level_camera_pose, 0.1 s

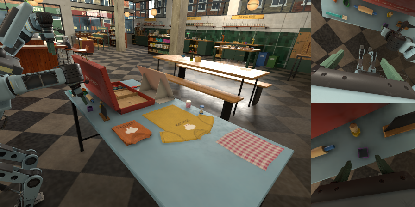R -507 504 1110, 30 94 18, 52 0 -85, 71. L -708 165 1163, 0 100 0, 64 0 -77, 110. Base. Camera 588, 2 41 91, 100 -4 0
R373626528530594518552500415071 L323541541500600500564500423110 B500500500

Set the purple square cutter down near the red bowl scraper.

R375629528530594518550500413063
